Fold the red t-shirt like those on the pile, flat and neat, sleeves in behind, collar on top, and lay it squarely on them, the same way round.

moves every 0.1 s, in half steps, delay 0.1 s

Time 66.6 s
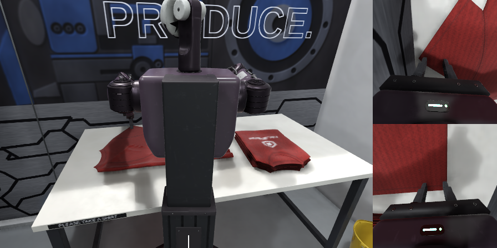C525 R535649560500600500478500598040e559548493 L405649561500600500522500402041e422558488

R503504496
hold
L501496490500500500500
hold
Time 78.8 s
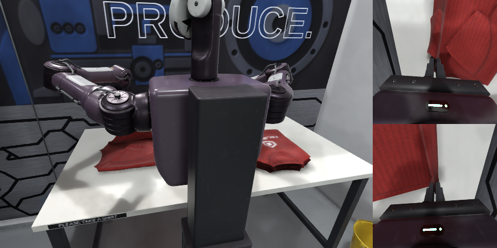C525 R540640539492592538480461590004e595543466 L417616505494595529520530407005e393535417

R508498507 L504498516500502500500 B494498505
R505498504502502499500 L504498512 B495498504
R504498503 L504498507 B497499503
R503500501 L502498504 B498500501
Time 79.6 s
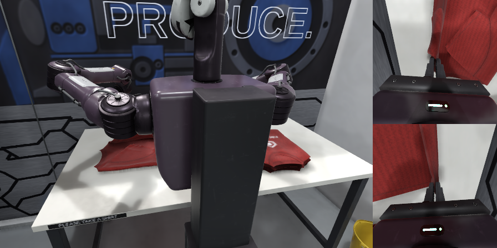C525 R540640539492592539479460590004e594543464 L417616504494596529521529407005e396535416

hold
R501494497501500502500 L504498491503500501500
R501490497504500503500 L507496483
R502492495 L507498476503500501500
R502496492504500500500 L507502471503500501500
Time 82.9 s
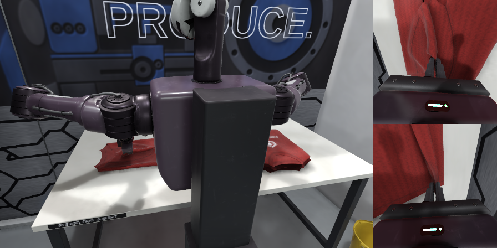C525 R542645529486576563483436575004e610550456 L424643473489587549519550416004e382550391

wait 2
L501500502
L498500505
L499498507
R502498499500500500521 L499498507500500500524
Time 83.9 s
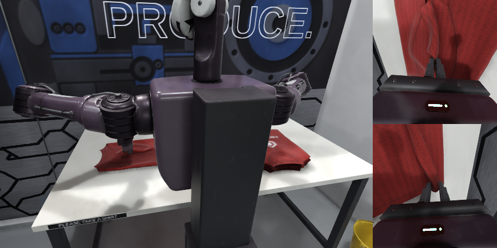C525 R542645529486577563483436575025e610550456 L424643475490588546519548414006e383549393

L500498500
R500500496
R501498488498500501500 L501498497497502499500
R504496482496500500500 L501500497492502498500
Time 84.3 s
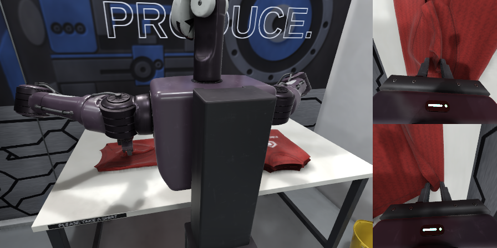C525 R542645529486577563483436575025e610550456 L424643475490589545519546414028e383549394

R506496477495500498503 L501500497488502499500
R506496474495498498500 L503498496488502499500
R508494473495498498500 L502498495487502498500
R508494473493500499505 L502500492486502499500
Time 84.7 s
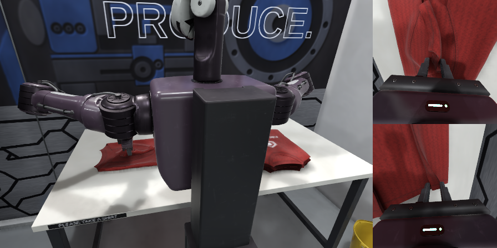C525 R543644524486579559482439577025e612549454 L424643475492592538518539410028e384548397

R507494476492502498500 L502500492486502499500
R504492478490500499500 L504500491485504497500
R503492480488500499500 L504500491485504497500
R505490484488502499503 L503500489486504499500
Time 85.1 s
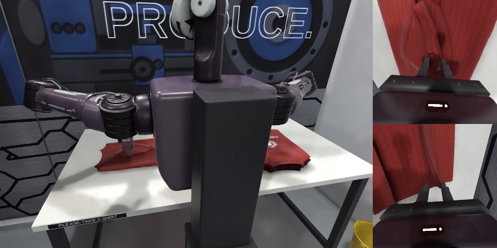C525 R544643519487583554482445581030e614548453 L425644473494596527517528405028e386547400

R503488485488504499500 L505500488487504498500
R505486484486506499500 L504500486487504498500
R505484484484508500500 L504500486486504499500e512488523
R506482485483510502504 L506500485487504498500e511490521
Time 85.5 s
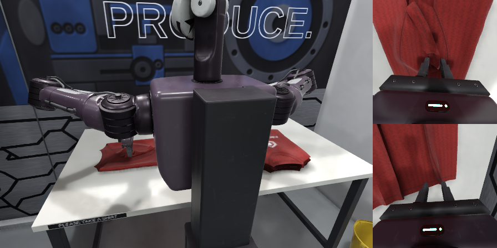C525 R545641516490588546485453587033e613546453 L426644471496598517514518403028e387546403

R507482487483512502500 L506500485487506498500
R505480488483514502500 L507502483487508498500
R505482488482516501500 L507502480487508498500
R505482488484516500503 L508500477487508498500
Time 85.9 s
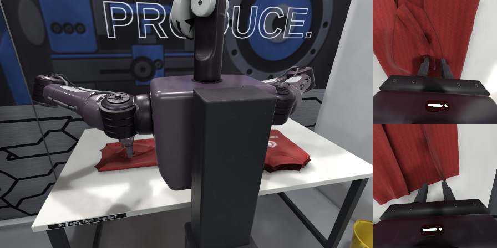C525 R547637513492594534495465594037e612544454 L427644468499600508510508401028e389545407

R504484491485514501500 L512500475490506499500
R503484494485514501500 L513500475493506499500
R503484496487514500500 L515500469
R503486496487514500503 L517500464497502499500
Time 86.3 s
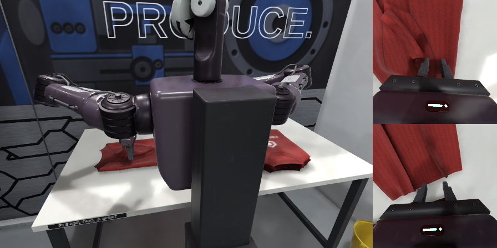C525 R547633512494597524506476597040e610542455 L430645463500600501505501400028e389545408

R502488499488516499500 L518502458
R501488502489516501500 L520500457
R499488503489514501500 L518498463
R502488504488514499503 L518496470500500500503
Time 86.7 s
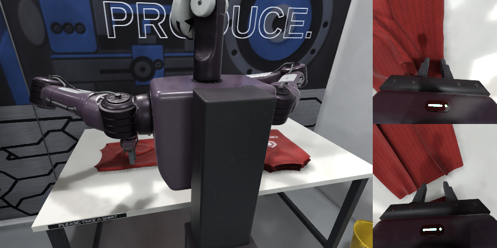C525 R548631512496599516517485597043e607541457 L434645454500600500504500400028e388546405

R501490506490516499500 L516492475500498500500
R500490509491516500500 L514488479500496500505
R500490509491514500500e474492514 L513482482500496500500
R500490509493514499500e471486513 L511478483500496500500
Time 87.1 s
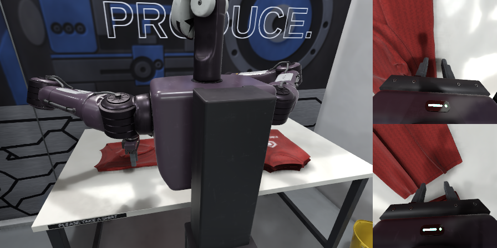C525 R548629514497600508529493596046e602541460 L437643449500600500506500400033e387546403

R500490509495514498500e471490513 L510476485500496500500
R499492507495514498503e473496513 L509474488500496500505
R498494508493514499500e471496513 L509472491500494500500e503484501
R499494510495512498504 L508474493500494500500
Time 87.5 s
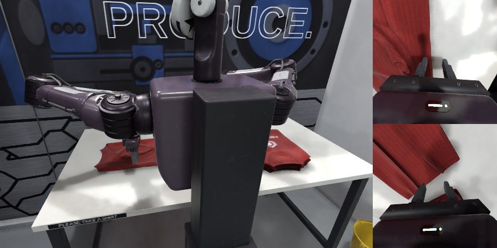C525 R547627517499600503539498592046e598538462 L439638447500600500509500400038e386544401

R500494509497510499500e473490510 L507476496500496500500
R498496505497510499500e475490509 L505478497500496500500e507484505
R499496503
hold
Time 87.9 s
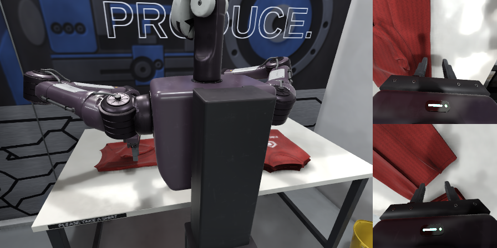C525 R547627519500600500546500589050e593536464 L440633446500600501513501401038e387541401

R504498498500500500500 L501498497
hold
hold
hold
R498500501500504500500 L499500503500494500503
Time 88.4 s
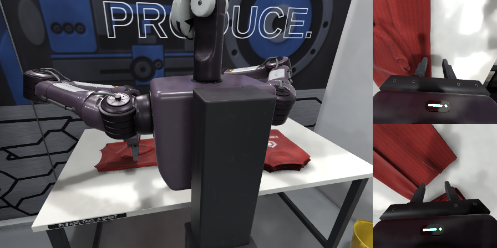C525 R547626519500600500546500589050e593536464 L440633446500600500513500401038e387540401

R496500502500508500500 L496498509500486500500
R496500502500510500500 L496498514500484500500
R496500502500510500497 L496498514500482500504
R495500503500512500500 L496496514500480500500
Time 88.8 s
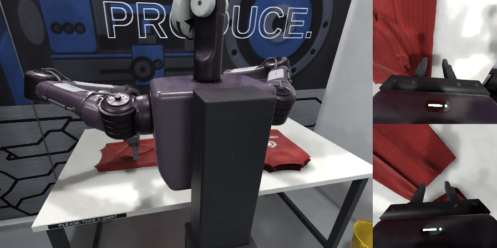C525 R546627520500600500550500586050e592536464 L439633448500600500521500402038e387540402

R496498505500514500500 L494496515500480500500
R496498505500514500500 L493496517500478500500
R495500503500514500500 L493498517500476500503
R496502505500514500500 L494498519500474500500e511488517
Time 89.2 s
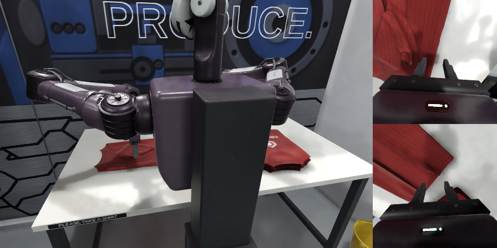C525 R545627521500600499559500581047e590537465 L438632452500600500536500407042e388540403

R496502505500514500500 L494498519500474500500e514476517
R494504506500514500500 L493496520500474500500
R494504506502516499497e481500506 L491496521500472500500
R493504504502516499500e482498505 L491498521500472500500
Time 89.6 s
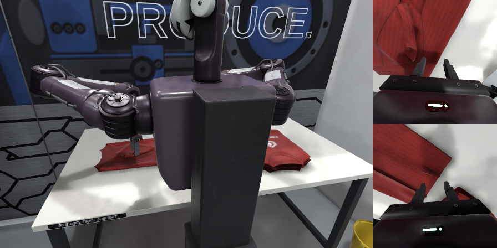C525 R544628523500600499567501574047e588538466 L436632457500600500554500416045e390537406

R495502503500516500500 L491498521500470500503
R495506503500516500500 L492498523501470502500
R494506506501514502500 L494498522501470502504
R494506506501514502500 L494498522500468500500
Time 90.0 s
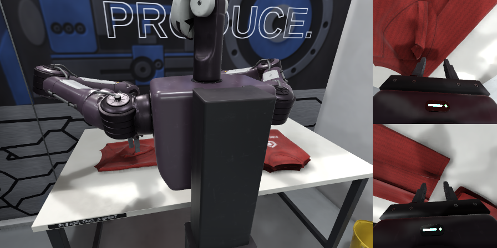C525 R542629524500600500576500565044e585539467 L434632462500600499572500430045e391538408

R496506505500516500497 L492498523500468500500
R495508503500514500500 L490498524500468500500
R495508503500514500500 L490498524502468499500
R496508505500514500500 L492498523502468499500
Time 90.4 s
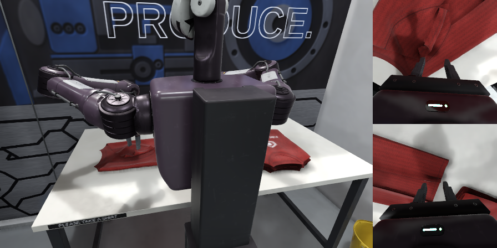C525 R541631526500600500583500556041e583540468 L432632467500600499587500450049e392539410

R496508502500514500500 L492498523501468502500
R496510502500514500500 L492500523501468502500e517496523
R495510503502512499500 L492500523500468500500e515490519
R495508503502512499500 L490500524500466500500e516496521
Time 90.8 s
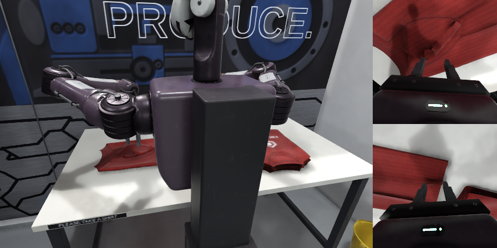C525 R540633527500600499588500547041e581542469 L430632473500600500596500473049e394539413

R496508502500512500500 L491502525500466500500
R498510501500512500500 L490504524500466500500
R496510502500510500500 L490504524500466500500
R496512502500510500500 L492506523500466500500
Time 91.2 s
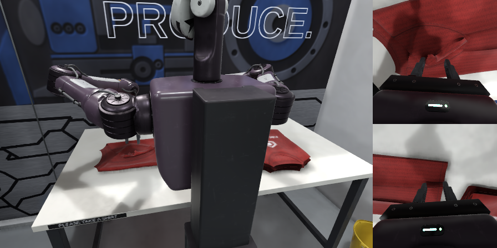C525 R539635528500600500592500538041e579544469 L428633479500600499600500499049e396539416

R498512501500510500500 L491508521501468502500
R498514501500510500500 L492508518503472501500
R497514499501508502500 L495508516502474499500
R497516499503506501500 L494508515500476500500
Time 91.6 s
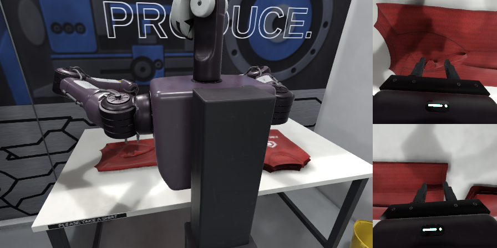C525 R538639529500600499595500531041e577547470 L426635484500600500597500523049e398542419

R499518498500506500500 L495510512500480500500
R499518498500506500500 L496512509500484500500
R497518499500506500500 L497512506501486502500
R499516498500506500500 L497518504501488502500
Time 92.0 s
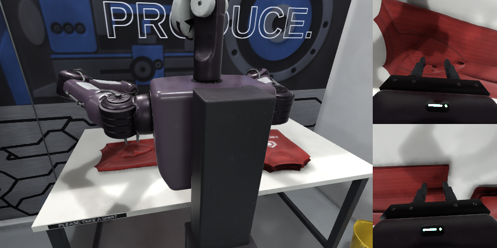C525 R537643529500600500596500527041e576549470 L425637487500600499592500538049e399544422

R501514497500506500500 L498526501500492500500
R500512500 L500530500500494500500e508514511
R499512498500502500500 L499530498500494500500e507510510
R501508493500502500500 L503518494
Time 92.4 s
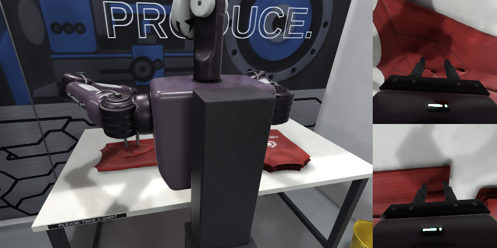C525 R537646530500600500597500523041e575551470 L424643488500600499589500545049e400547423

R503502489 L507504487
R505496488 L509498484
R504496486 L510498481
R504498486 L512498480
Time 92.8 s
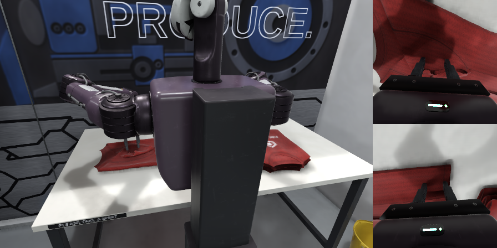C525 R537647529500600500598500522041e576552470 L425645486500600499589500546049e400547422

R504500486 L511498478
R503500485 L511498478
R503500485 L513498477
R505500484 L514498476
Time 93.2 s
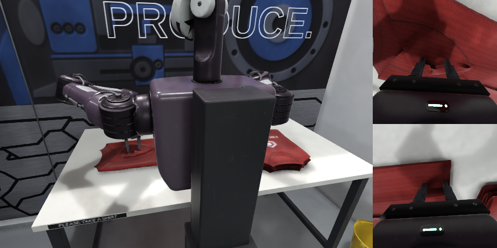C525 R538647526500600500598500522041e579552470 L427645482500600499589500546049e398547420

R505500484 L513500475
R505498484500500500497 L513500475
R504498482 L514500472
R504498482 L516500471
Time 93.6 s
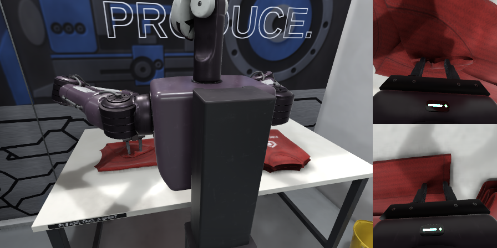C525 R538648523500600500598500522041e582551469 L430645477500600500589500546049e396548418

R504500482 L516498471
R504500482 L515498469
R505500479 L516500466e493496492
R506498478 L518500465
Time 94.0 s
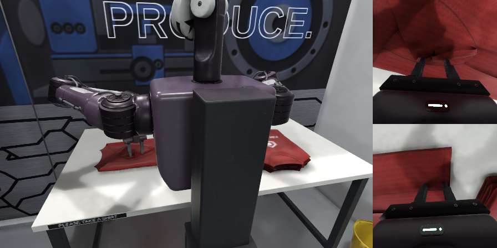C525 R539648520500600500598500522038e585551468 L433645471500600499589500546049e394548415

R506500477500500500503 L518500465
R506500477 L518502465
R504500478 L515500469
R505498479 L515500474
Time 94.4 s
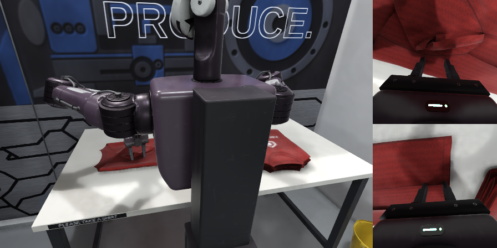C525 R540648515500600500598500522041e589551467 L437646464500600500589500546049e392548413

R506498481500500500497 L515500478
R504498486 L513498482
R503500489 L513496486
R502498492 L514494488500502500500
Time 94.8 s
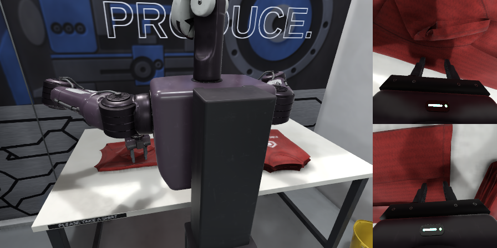C525 R541648512500600500598500522041e592551466 L440646459500600499589500546049e391548412

R502494495500500500503 L514492488500504500500
R503492496 L512488489502504499500
R503490496 L510488490502504499500
R503486496 L510486490500506500500
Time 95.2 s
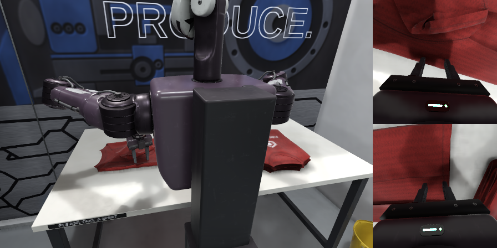C525 R541647511500600500598500522038e593550465 L443644457500600500590500544049e391548411

R504484495 L511486492498506501500
R505484497 L511484492500506500500
R505484497 L510484493500506500500
R503482496e496484500 L509484495500506500500e503486505
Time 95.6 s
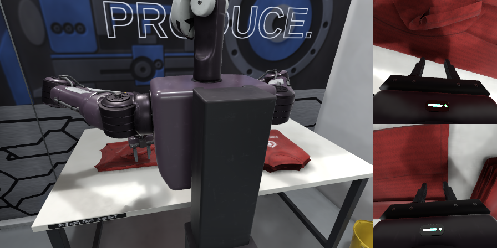C525 R542644510500600500598500522041e594549465 L445641455500600500591500540049e392547412

R504482498500500500503e494478501 L509484495500508500500
R504482500e496484500 L507482496500508500500
R504482498e502494499 L507484496500506500500
R505482497 L507484496500506500500
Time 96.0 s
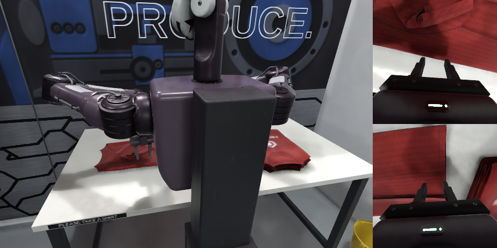C525 R543641510500600500598500522041e595545464 L447638454500600500594500535049e392545412

R504484498 L508484498500506500500e506480506
R504486498 L506486499500504500500e509480509
R504486498e496486500 L504488500500504500500e509486509
Le505490504
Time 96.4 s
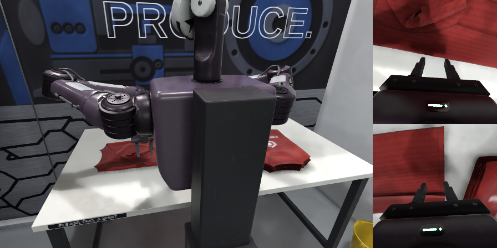C525 R544638510500600500598500522044e596544464 L448635454500600500595500532049e393541413

hold
hold
L501498497
L500498500
L492498511
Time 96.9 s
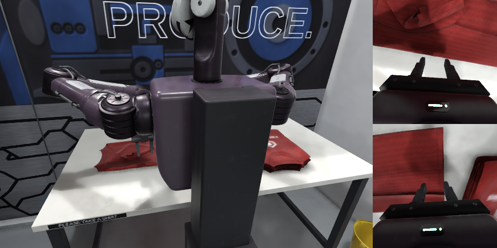C525 R544637510500600500598500522044e596543464 L449634454500600500595500530049e393540413

L485498522500498500496
L479498529500496500500
L476498536501494502493
L474498539501494502500
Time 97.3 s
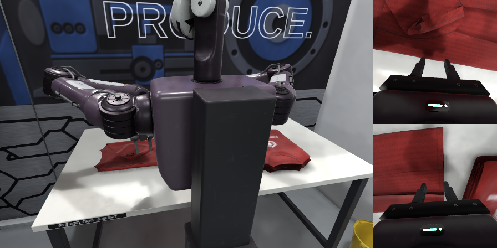C525 R544637510500600500598500522044e596543464 L446634459500600500595500532048e394540413

L472498545500494500500
L471498547500494500500
L469498548502494499496
L468500547503494501500e514496517
